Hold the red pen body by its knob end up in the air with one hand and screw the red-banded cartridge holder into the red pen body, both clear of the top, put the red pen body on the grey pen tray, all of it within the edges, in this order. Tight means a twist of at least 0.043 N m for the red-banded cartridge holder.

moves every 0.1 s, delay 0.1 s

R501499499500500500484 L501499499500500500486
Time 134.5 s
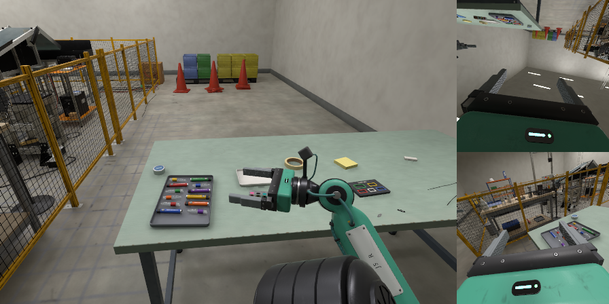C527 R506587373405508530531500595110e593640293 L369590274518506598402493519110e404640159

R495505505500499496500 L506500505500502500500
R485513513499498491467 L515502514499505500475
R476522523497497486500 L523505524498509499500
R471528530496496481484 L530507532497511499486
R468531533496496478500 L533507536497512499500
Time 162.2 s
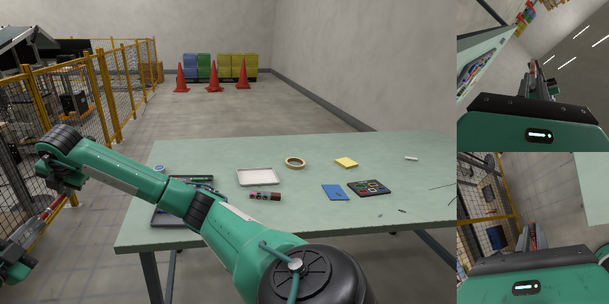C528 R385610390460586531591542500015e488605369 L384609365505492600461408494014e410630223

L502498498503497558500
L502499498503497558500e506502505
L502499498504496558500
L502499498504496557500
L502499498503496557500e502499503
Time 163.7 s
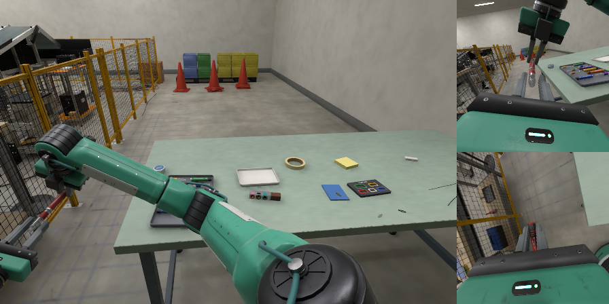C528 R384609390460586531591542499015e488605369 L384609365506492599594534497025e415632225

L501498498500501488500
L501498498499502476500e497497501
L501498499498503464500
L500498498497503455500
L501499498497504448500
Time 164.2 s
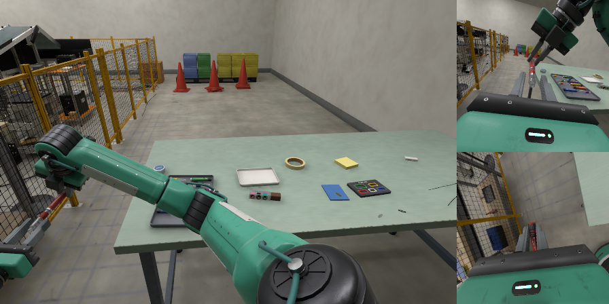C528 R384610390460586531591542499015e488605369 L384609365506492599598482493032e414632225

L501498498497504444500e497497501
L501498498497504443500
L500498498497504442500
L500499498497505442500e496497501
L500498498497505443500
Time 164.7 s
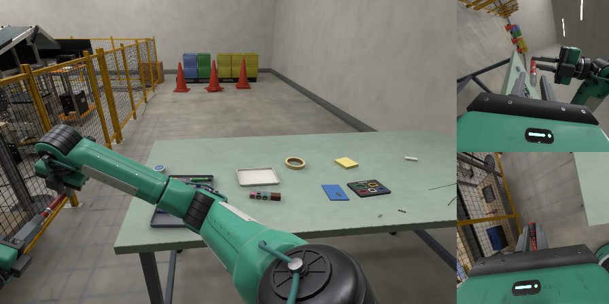C528 R384610390460586531591542499015e488605369 L384609365506491599530405490032e412631224

L500498498497504443500
L501498498497504443500
L502498498497505442500e493494499
L501498498497505442500
L500499498496504443500
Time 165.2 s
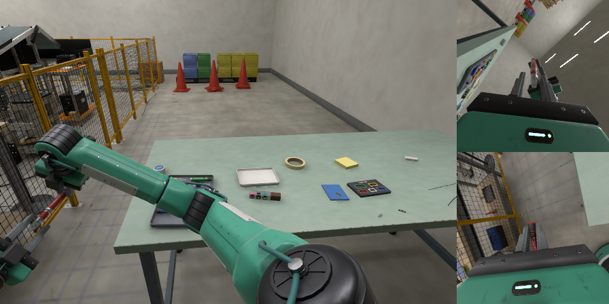C528 R384609390460586531591542499015e488605369 L384609365506491599429429498032e409629222

L501499499496504443500
L500498498497504442500e491492499
L500498498497504442500
L501498498497504443500
L501498498497504444500
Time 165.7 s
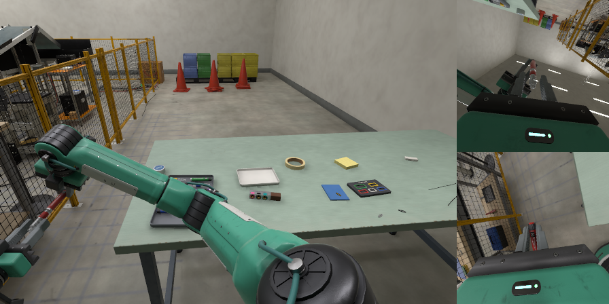C528 R384610390460586531591542499015e488605369 L384609365506492599405530508032e403624220

L501499498497504448500
L500498498498504456495
L500498498498503467500e494493500
L501499498499502477500
L501498498500500488500
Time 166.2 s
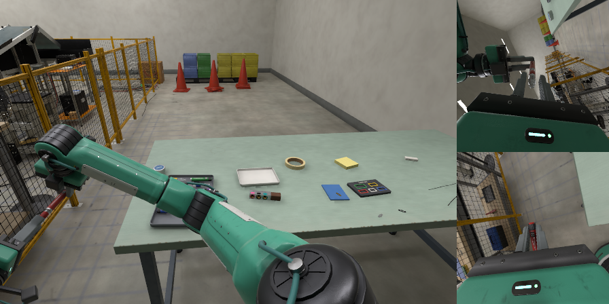C528 R384609390460586531591542499015e488605369 L384608365506491599451586511027e399620219

hold
hold
hold
L500498499
hold
hold
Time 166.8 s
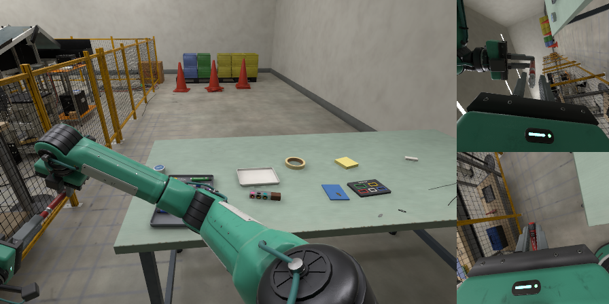C528 R384609390460586531591542499015e488605369 L384608365505491599454588510027e399620219

hold
L499498498500501500497
L498497498500501500482
hold
hold
L500498498
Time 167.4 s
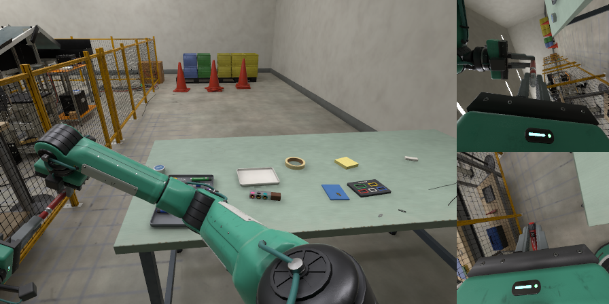C528 R384609390460586531591542499015e488605369 L384608365507491599454588511014e399620219

L500498498501500502500
L500498498501499512500
L500498499502498524500
L501498499503497536500
L501498499504496545500
L501498498504496552500e512509506
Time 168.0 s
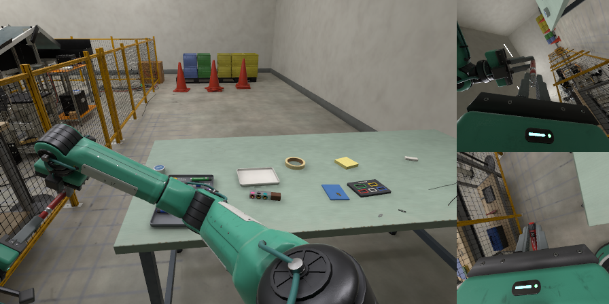C528 R384609390460586531591542499015e488605369 L384608365507491599421560511014e402623220

L501498498504495556500
L500498499504495557500
L500499499504496557500
L500498499504496557500
L501498499504495557500e511505507
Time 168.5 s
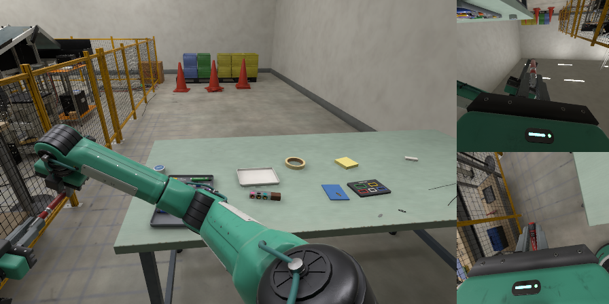C528 R384609390460586531591542498015e488605369 L384608365507492599408460503014e408628223

L500498498505495557500
L500498498505495557500
R501499498 L500498499504495557500e507502506
L500498499504495558500
L500498499504495557500
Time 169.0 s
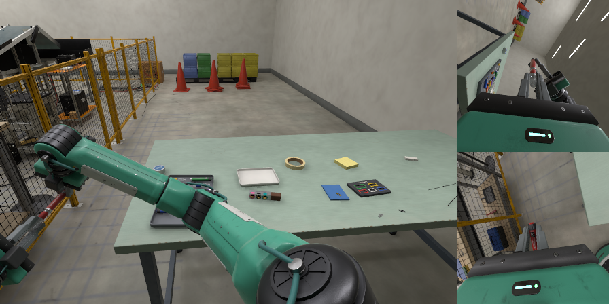C528 R384609390460586531591542498015e488605369 L384608365507492599493401492014e412630224

L500498499504495557500
L500497499504496558500
L500497499504496557500e502498504
L501497499505495557500
L501497499505495556500
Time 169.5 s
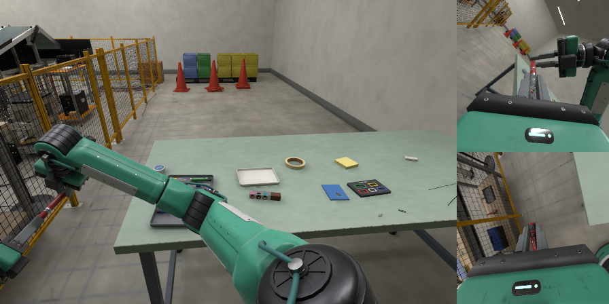C528 R384609390460586531591542498015e488605369 L383609365507492599585448490014e415632226

L501497499504496552500
L501497499503497545500
L501497499503497534500
L501497498502498523511e500498502
L501497498501499512500
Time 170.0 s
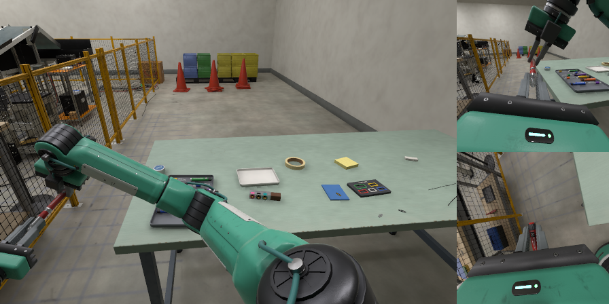C528 R384609390460587531591542499015e488605369 L383609365506492599596527496014e416632226

hold
hold
L501499499500500498507
L501499499500501488500
L501499498499502476500
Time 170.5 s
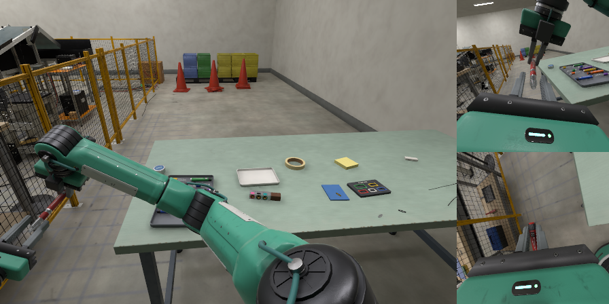C528 R384610390460586531591542499015e488605369 L384608365506491599595531496032e416632226

L500499498498503464500e497498500
L500499498497504455500
L500498498496504448500
L502498498496504444500
L501498498497505443500e498497501
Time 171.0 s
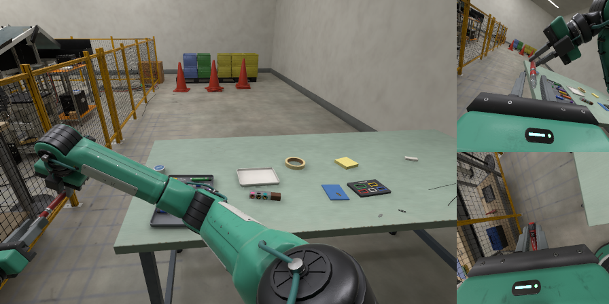C528 R384609390460586531591542499015e488605369 L383608365506492599588453490032e415631226

L501498498497505443500
L500498498496505443500
L501499498496504442500
L501499498496504442500e495496500
L501498498496505442500
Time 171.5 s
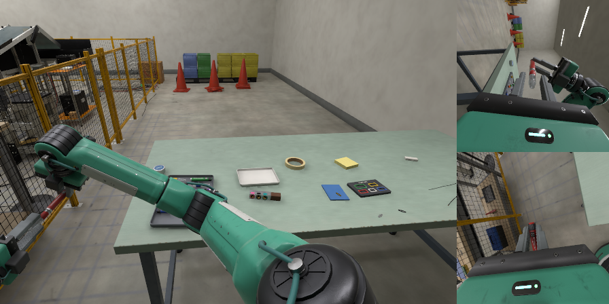C528 R384610390460586531591542499015e488605369 L384608365506491599498400491032e412630224

L500498498497505443500
L500498498497504443500e494496499
L501498499496504443500
L501498498496505443500
L501499498496505442500e492493498
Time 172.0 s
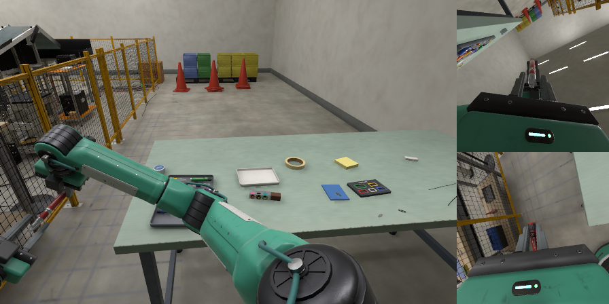C528 R384610390460586531591542499015e488605369 L384608365507491599411455502032e408628223

L501498498496504443500
L500498498497504443500
L500499498497504444500e491491498
L501498498497504448500
L500498498497504456495
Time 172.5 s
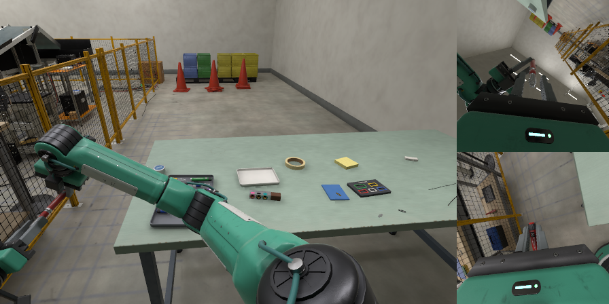C528 R384609390460586531591542499015e488605369 L384608365506491599419557510032e402623220

L500499498498503467500
L501498498498502477500
L501498498499501488500
hold
hold
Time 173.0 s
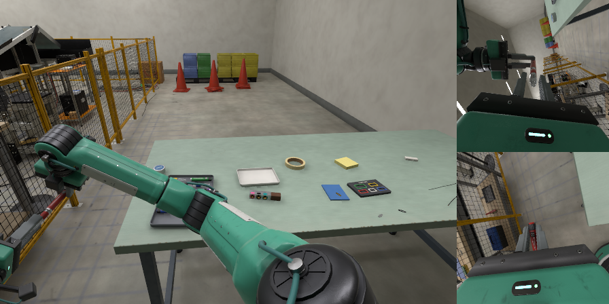C528 R384610390460586531591542499015e488605369 L384608365507491599454588511027e400621219

hold
L501498499500500500500
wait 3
L501500498501500500497
L502500498
L502500498501500500486
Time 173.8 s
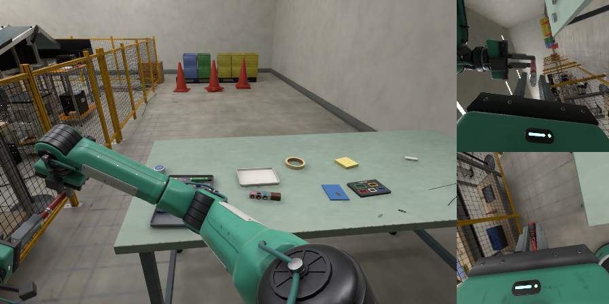C528 R384610390460586531591542499015e488605369 L384609365507491599454588511024e401622220

hold
hold
L501499499500500502500
L501499499501499512495
L501498498502498524500
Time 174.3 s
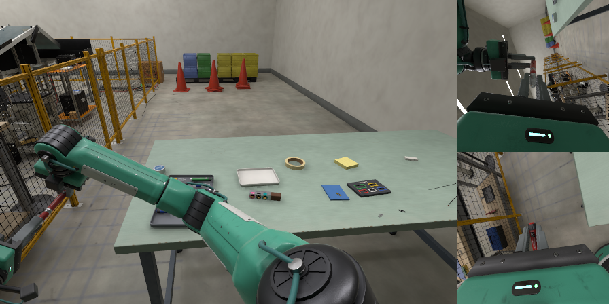C528 R384610390460586531591542499015e488605369 L384609365507490599451586512014e402623220

L501498498503497536500
L501498499503496545500
L501499499504495552500
L501499499504495555500e514509507
L501499498504495557500
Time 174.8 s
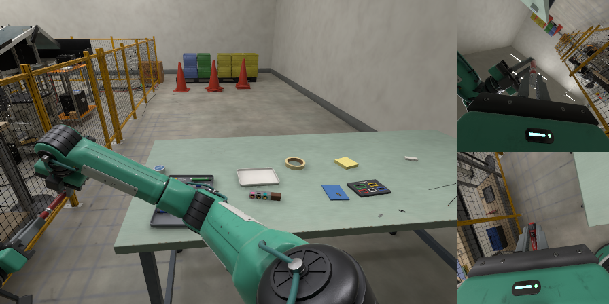C528 R384610390460586532591542500015e488605369 L384609366507490599403524509014e407627222

L501498498504495557500
L501498499504495557500
L502498499504495557500
L501498499504495558500e509503506
L501498499504495558500
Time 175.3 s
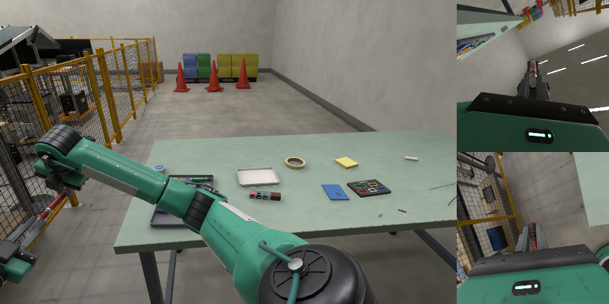C528 R384609390460586532591542499015e488605369 L384609365506491599433425497014e412630224

L501498498504495557500
L501499498504495557500
L501498499504496557500
R501498499499500500500 L501498499504496557500e504499505
L501498499504495557500
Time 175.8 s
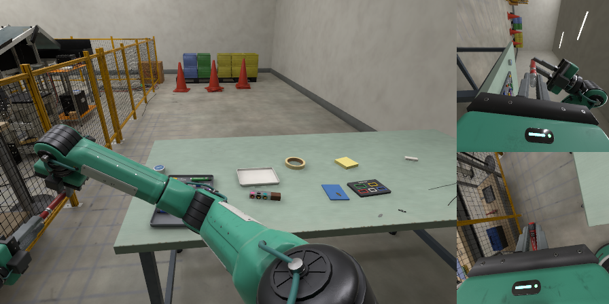C528 R384609390460586531591542499015e488605369 L384609366506490599535407489014e415632226

R500499498 L501498498504495558500
L501498498504495558500
L501498498504495557500
L501498499504496551500
L501498499504497544500
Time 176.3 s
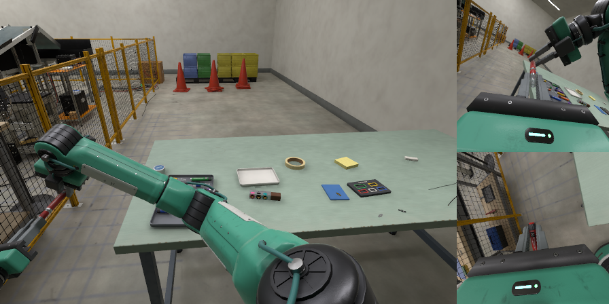C528 R384609390460587531591542499015e488605369 L384609366506491599599488493014e417632227

L502498498503497534500
L502498498502498524511
L502497498501499512500
L501498499501500504500
hold
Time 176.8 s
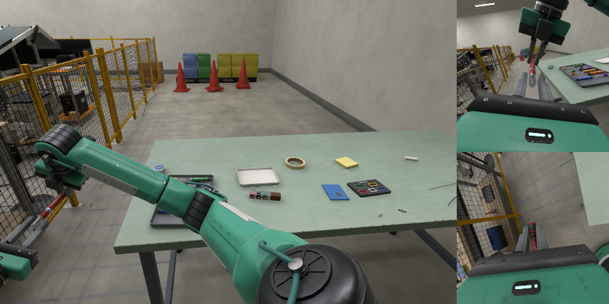C528 R384609390460587530591542499015e488605369 L384608366506490599594534497025e418633228

L501498498500501498507
L501498498499501488500e496497500
L500498498499502475500
L500498498498503463500
L501499498497504455500
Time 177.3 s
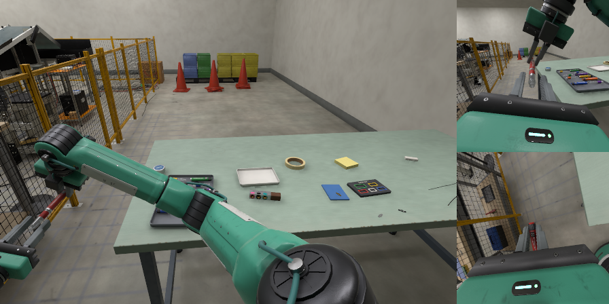C528 R384609390460587530591542499015e488605369 L384609366506490599599508494032e418633227

L501498498497505449500e497497500
L501499498497505445500
L500498498496505443500
L500499498496505442500
L500498498496505442500e495496500
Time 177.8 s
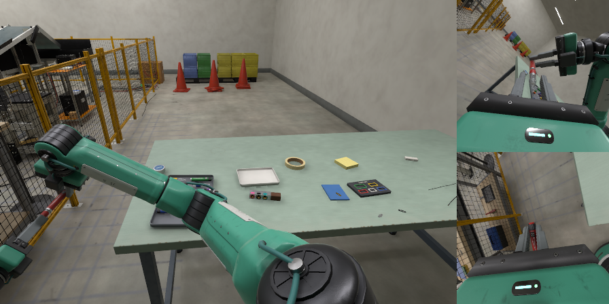C528 R384610390460587530591542499015e488605369 L384608366506490599559420488032e416632226

L501499498497506443500
L501498498497505442500e495496500
L501499499496505442500
L500498498496505443500
L501498498497505443500e493495499
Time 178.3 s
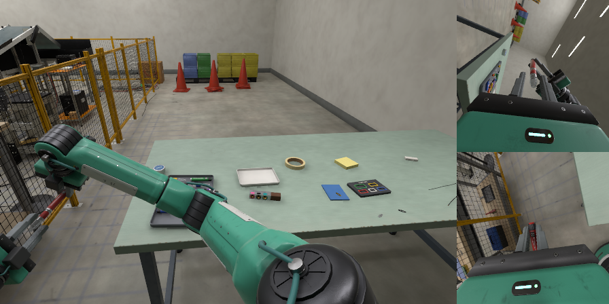C528 R384610390460587530591542499015e488605369 L384609366506490599456411494032e413631225

L501498498497505443500
L500499498496505442500
L501498498496505442500
L501497498497505443500e491493498
L501499498497505443500
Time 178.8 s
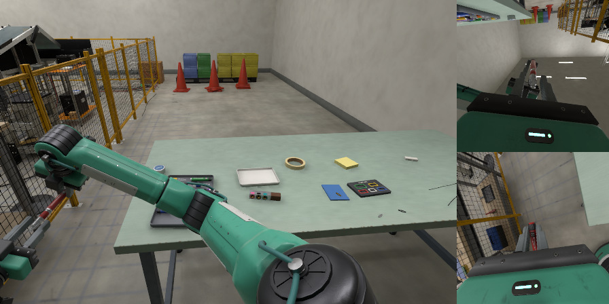C528 R384610390460587530591542499015e488605369 L384609366506490599400498506032e408628222

L500499498497505444500
L500498498497505449500
L500498498497504456495
L501498498498503466500
L501498498499502476500
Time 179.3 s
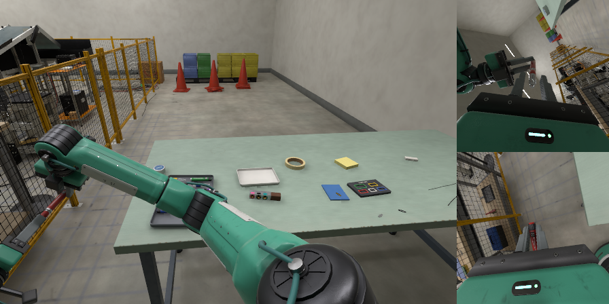C528 R384610390460587530591542499015e488605369 L384609366506490599440579512027e403624221

L501499498499501488500
hold
hold
hold
hold
L500498499500500500482
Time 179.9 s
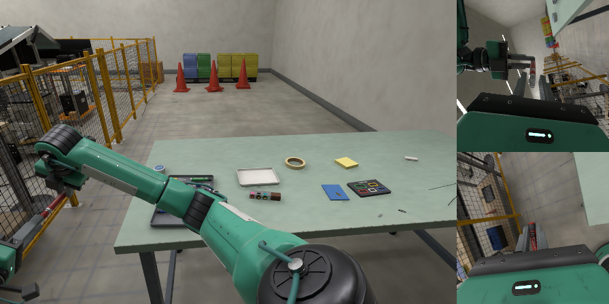C528 R384610390460587530591542499015e488605369 L384609366506490599454588512027e402623220

hold
L501498498
hold
L501498498501500507500
L501498499502499518500
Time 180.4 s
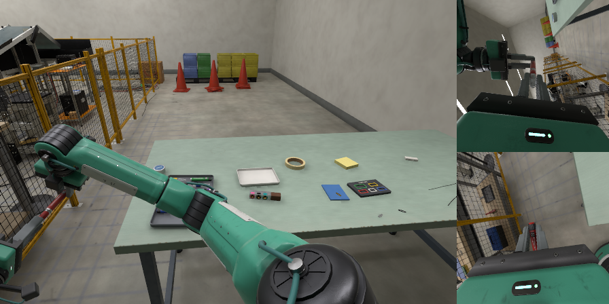C528 R384610390460587531591542499015e488605369 L384609366506490599453587512014e403623220

L501498499502498529500
L501498498503496539500e508505505
L502498498504496547500
L502498499504496552500
L502498499504495554500
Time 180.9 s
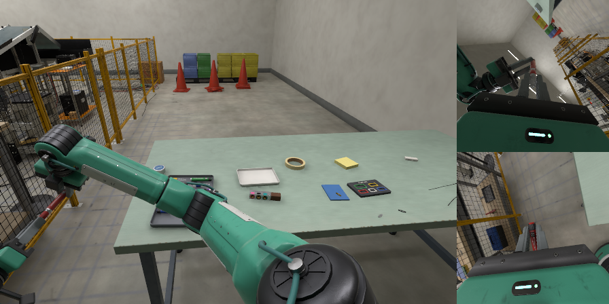C528 R384610390460587531591542499015e488605369 L384609366507490599407537510014e407627222

L501498499504495555500
L501498499504495555500
L501498498504495555500e509504506
L501498498504495555500
L502498499504495555500
